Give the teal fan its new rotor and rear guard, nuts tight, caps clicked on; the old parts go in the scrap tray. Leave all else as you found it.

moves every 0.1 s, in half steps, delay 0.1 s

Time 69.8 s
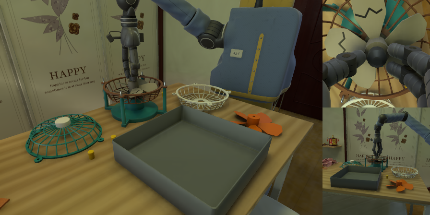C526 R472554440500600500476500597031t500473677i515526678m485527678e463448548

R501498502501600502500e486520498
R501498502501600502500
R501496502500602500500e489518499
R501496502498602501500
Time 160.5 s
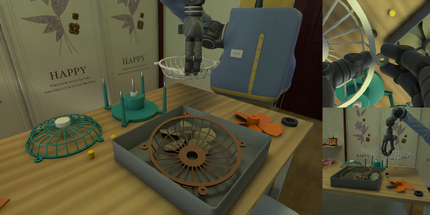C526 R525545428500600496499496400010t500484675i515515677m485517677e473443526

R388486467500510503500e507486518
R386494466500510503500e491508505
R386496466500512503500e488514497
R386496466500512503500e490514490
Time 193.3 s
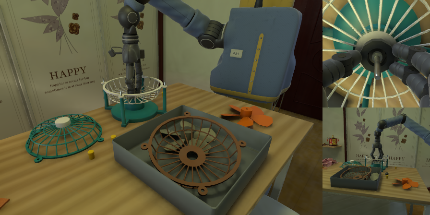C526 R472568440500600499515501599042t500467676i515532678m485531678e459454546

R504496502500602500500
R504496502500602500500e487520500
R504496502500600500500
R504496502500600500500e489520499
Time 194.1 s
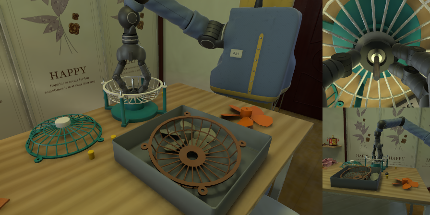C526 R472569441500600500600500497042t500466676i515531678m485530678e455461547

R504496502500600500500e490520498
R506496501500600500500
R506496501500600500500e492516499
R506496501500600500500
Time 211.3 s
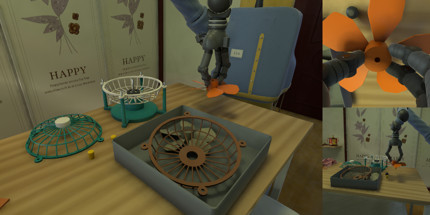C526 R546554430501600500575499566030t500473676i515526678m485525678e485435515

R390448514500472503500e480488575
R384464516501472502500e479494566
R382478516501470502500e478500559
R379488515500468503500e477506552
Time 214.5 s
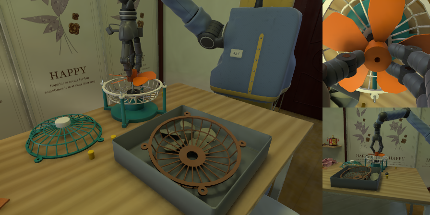C526 R471549440499600501520499598030t500473676i515526678m485525678e470439547

R501536502502502499500
R501534502
R503530500
R503522500e478530498
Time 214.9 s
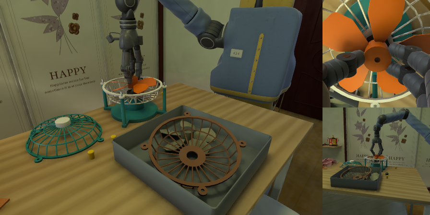C526 R471557440500600502521498598030t500473676i515526678m485525678e468442546

R501510502
Rt500510497i500491498m500492498
R503496500t500503499i500497499m500497499
Rt500499500i500501500m500501500
Rt500498500i500502500m500502500
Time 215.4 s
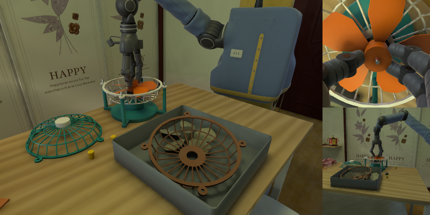C526 R471559440500600502521499598031t500473676i515527678m485525678e465446545

Rt500497500i500504500m500503500
Rt500496500i500504500m500504500
Rt500490500i500510500m500512500
Rm500510500
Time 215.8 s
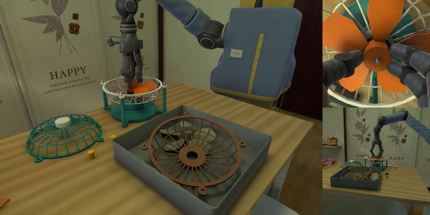C526 R471559440500600502521499598038t500469676i515530678m485529678e465446545

hold
hold
R504474502
R508452501500498500500t500504500i500495500m500496500
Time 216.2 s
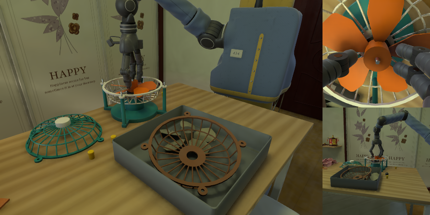C526 R471559440500600502521499598055t500461676i515538678m485538678e465446545

R525450496500488500500t500503500i500498500m500498500
R543464493500478500500t500504499i500496499m500496499
R567480487500466500500t500503500i500497500m500497500e520480487
R587492487499456498500t500504500i500495500m500495500e521480478
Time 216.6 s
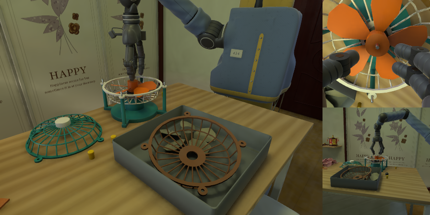C526 R475551439500600501513499599050t500463676i515536678m485536678e468441546

R604498483499446498500e523480471
R613498481499440498500t500504500i500495500m500495500
R619500479499438498500t500501500i500498500m500499500
R617500480499438498500t500507499i500494499m500495499e530482458
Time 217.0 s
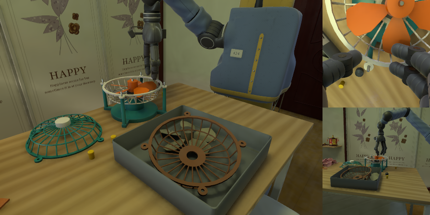C526 R495550435499600501476499597041t500468676i515531678m485531678e474436540

R613500481499440498500t500501500i500499500m500499500e533480458
R607504483499444498500t500506499i500495499m500495499e530486458
R586522485499456498500t500499501i500501501m500501501e515500457
R561546490500468497500m500500501e502516458
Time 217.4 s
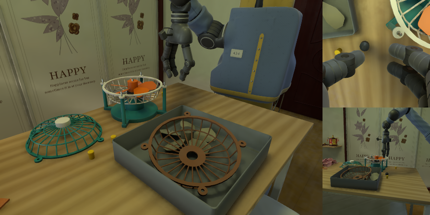C526 R518551431499600500438499578034t500471676i515527678m485528677e482431531

R538570493500480497500e486530457
R523584497499488498500i500501500e478542456
R513584500e474544462
R507578502e475542466
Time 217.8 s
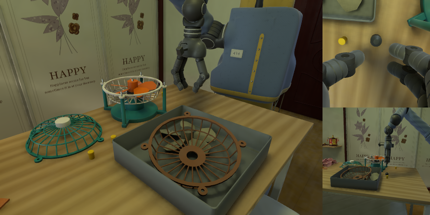C526 R527565429499600500425499566035t500471677i515528678m485528678e482436521

R504564502e480536472
R503550500e484530477
R503528500e488520489
R503508500
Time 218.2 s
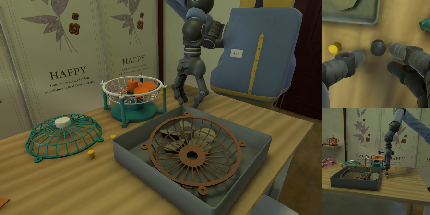C526 R528579429500600500425500566035t500471677i515528678m485528678e479442514

hold
hold
R501516502500504500500
R500534503502508499500
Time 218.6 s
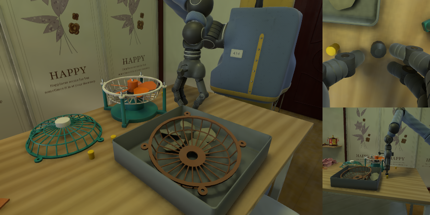C526 R528581429500600500425500566035t500471677i515528678m485528678e478443514

R500542503
R501534502
R504518502
hold
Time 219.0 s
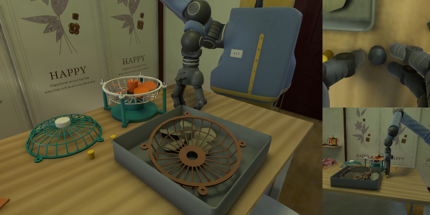C526 R527588430500600500427500569035t500471677i515528678m485528678e476448510

R503498500
Rt500504500i500495500m500495500
Rt500505500m500494500
Rt500505500i500495500m500494500
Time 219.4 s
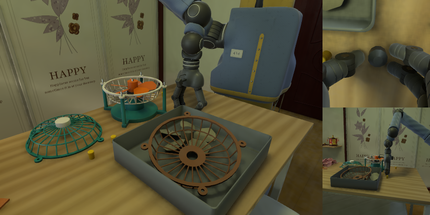C526 R528589430500600500427500569034t500471677i515527678m485527678e476449510

Rt500505500i500494500m500494500
Rt500505500i500495500m500494500
Rt500501500i500494500m500499500
Rt500503499i500498499m500497499
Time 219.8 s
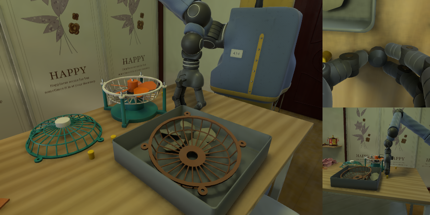C526 R528589430500600500427500569022t500477677i515521679m485521679e476449510

Rt500509497i500494498m500492497
Rt500515494i500491496m500488496
Rt500512496i500492497m500491497
Rt500512496i500491497m500490497
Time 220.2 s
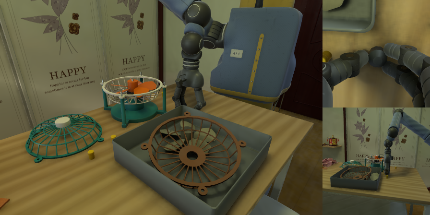C526 R528589430500600500427500569020t500478677i515520678m485520678e476449510

hold
hold
R501470502e504484515
R501442502e510468528
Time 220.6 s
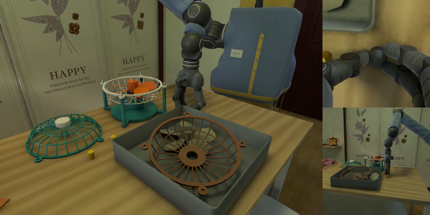C526 R528589430500600500427500569019t500478676i515520678m485520678e476449510

R498412501498498501500t500513495i500490497m500489496e514458543
R494398502500496500500e514454550
R488390502500494500500m500488496e515452554
R480394503500492500500t500515495i500489496m500487496e517456553
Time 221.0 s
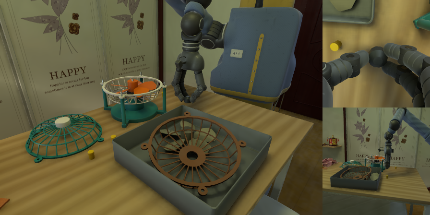C526 R526571430500600499426501567019t500478676i515520678m485520678e479440518

R462406507501484502500t500516494i500488495m500486495
R442422511501474502500e491490553
R428444512500468500500i500488496e469514548
R417468515502464499500
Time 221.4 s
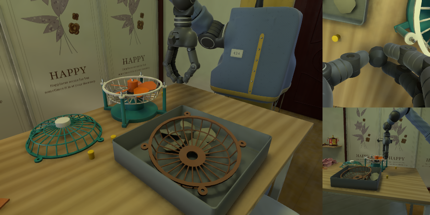C526 R517552432500600499417501556019t500478676i515519678m485520678e480433531

R404484518501458502500e464524539
R397492519500454503500e459534538
R391494521500452503500
R389496522501452502500
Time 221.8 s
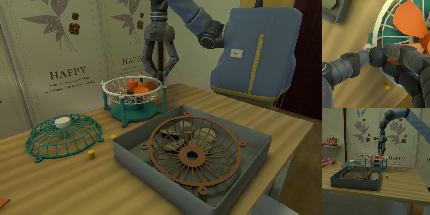C526 R496549436501600499404501529019t500479676i515520678m485520678e473438541

R400496519501456502500
R413498516500460503500
R438500512500470503500
R461502509500482503500
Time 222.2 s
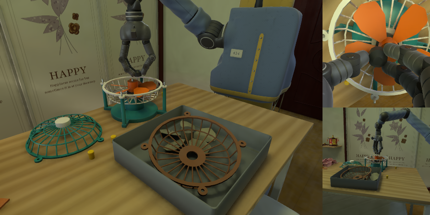C526 R476549440501600499400501498019t500479676i515520678m485520678e469440548

R483502504500492503500e502498499
Re503498497
hold
hold
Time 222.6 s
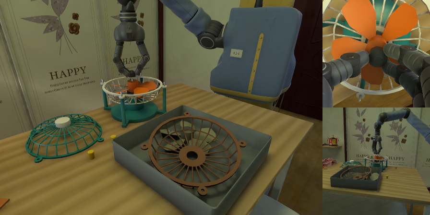C526 R472550440500600499400500493019t500479676i515520678m485520678e469440549

R504504499503500503500
R506512501504500505500
R507514499504500505500
R504510499503504503500
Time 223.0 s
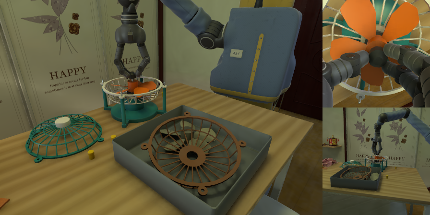C526 R472552440498600501400498493019t500479676i515520678m485520678e470440547

R503504500501526502500
R502500499500552500500
R502502499500576500500
R502502499498594501500e480524498
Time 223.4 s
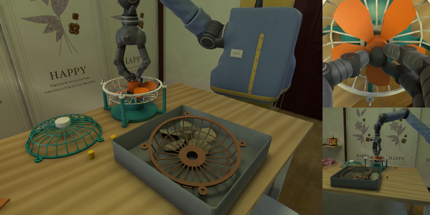C526 R472553440498600502401498517019t500479676i515519678m485520678e469441546

R502500499498602501500
R502500499498604501500
R502502499500604500500e479528499
R502500499500604500500
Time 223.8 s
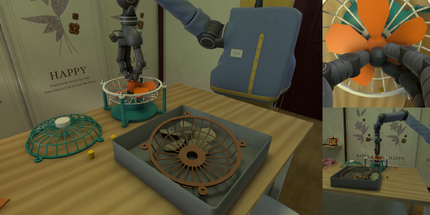C526 R472553440500600502437498578018t500479676i515520678m485520678e465446546

R502500499500604500500
R500502500500604500500e480528503
R500500500498604501500
R501500502498602501500
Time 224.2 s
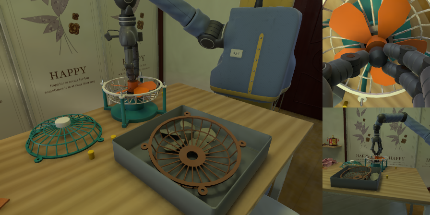C526 R471553440501600502506498600018t500479676i515520678m485520678e462450546

R501500502500600500500e482526507
R501500502500600500500
R503500500500600500500e485522504
R503500500498600501500
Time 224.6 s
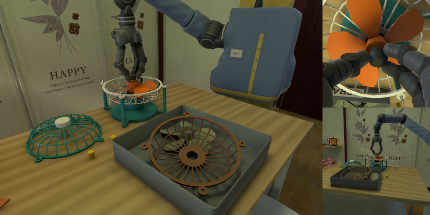C526 R471553440502600500570499572018t500479676i515520678m485520678e459454547

R504500502498600501500e487520506
R504500502500600500500
R504500502500598500500
R504500502500594500500e491516502
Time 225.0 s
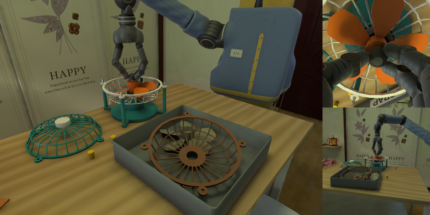C526 R471553440501600499600499509018t500479676i515519678m485519678e456458549

R504500502498594501500e507488505
R506500501498596501500e508486504
R506500501498598501500
R503500500500596500500e492514496
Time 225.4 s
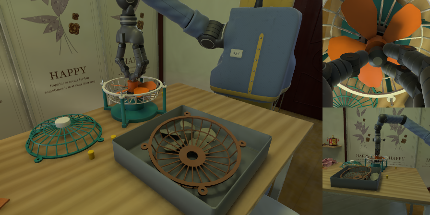C526 R471553441499600498583499445018t500478677i515519678m485519678e457457550

R504500499500594500500
R504500499500592500500e503496497
R504500499498592501500e510484500
R506500501498592501500
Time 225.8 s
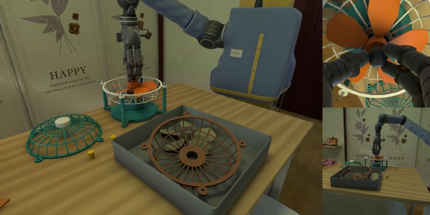C526 R471553441499600498531499405018t500478676i515519678m485519678e457457549

R504500499500594500500e496508495
R504500499500596500500
R506500498498596501500e497508493
R504500499498586501500e510482497
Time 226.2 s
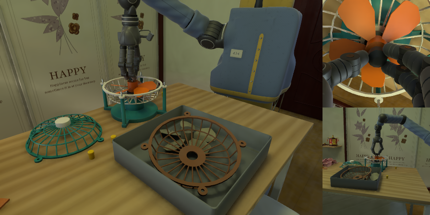C526 R472553441497600500465499406018t500478676i515519678m485519678e457457548

R504500499500570500500e527456499
R504496499500542500500e524464498
R504492499
hold
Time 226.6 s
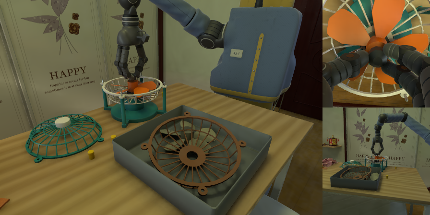C526 R472553441497600501431499428018t500478676i515519678m485519678e462450547

hold
hold
R503492497497500500500t500512496i500492497m500491497
Rt500504499i500497499m500497499
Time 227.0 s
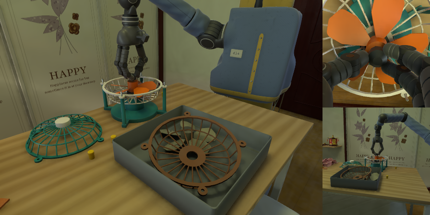C526 R472553441497600501431499428019t500478676i515519678m485519678e462450547

Rt500499500i500501500m500501500
R504494499500502500500t500498500i500502500m500502500
R504494499t500497500i500504500m500503500
Rt500497500i500505500m500504500
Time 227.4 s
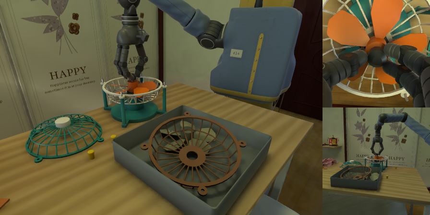C526 R472553440498600500430498429023t500475677i515521678m485522679e461450548

Rt500496499i500505500m500505499
Rt500499499
Rm500502500
hold
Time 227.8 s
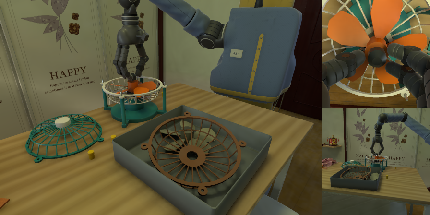C526 R472553440498600500430498429031t500472676i515526678m485526678e461450548

R501498502
hold
hold
hold
R504498502502472499500
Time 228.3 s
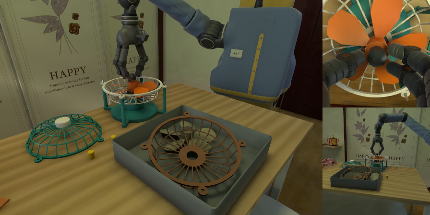C526 R472553440498600500430498429031t500473676i515526678m485526678e461450548

R504500502500444497500e501498502
R503500500500420497500
R501498502502408499500e508488501
R501496502502402499500
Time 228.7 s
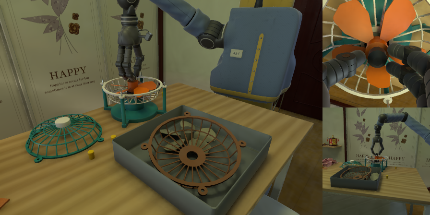C526 R472553441499600500466500406031t500473676i515526678m485526678e462449549

R501496502500402500500e513482500
R501496502500400500500
R503496500500400500500e513484500
R502498499500400500500
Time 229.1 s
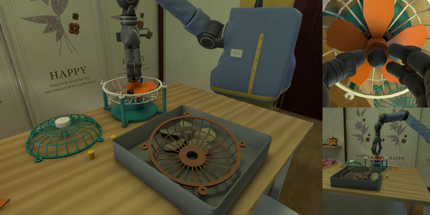C526 R472553441500600500536500407031t500473676i515526678m485526678e465445549

R500498500500400500500e514482499
R500496500500400500500
R503496500500400500500e516480495
R503496500500398500500
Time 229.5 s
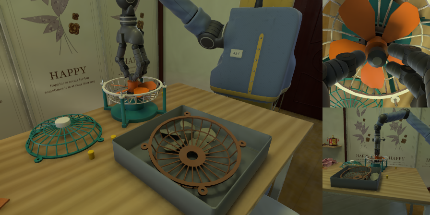C526 R471553440500600500589500454031t500473676i515526678m485526678e468441548

R502496499500396500500e517480496
R502498499500396500500
R504498499500396500500e521480494
R504498499500396500500
